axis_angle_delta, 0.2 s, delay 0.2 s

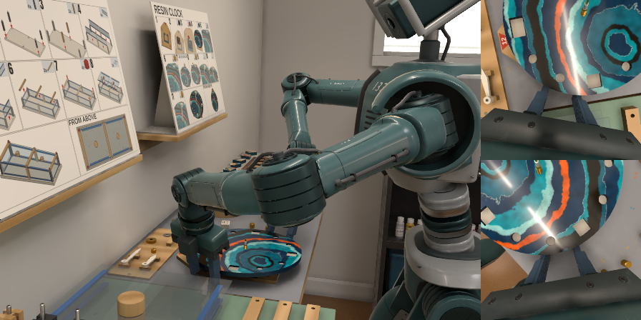R 327 -43 24, 19 19 -96, 89 -44 9, 46. L 440 197 23, -2 -31 -95, -92 39 -10, 45. Base. Camera 149 1116 482, 23 -95 -22, -97 -24 2

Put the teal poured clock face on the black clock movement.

right position: -0.3 -0.8 0.8; rotation: 0.75 -0.55 -0.36 1.5; gripper: 4.5
left position: 0.2 0.7 0.6; rotation: -0.89 0.40 -0.23 1.2
base: 0.0 0.0 0.0
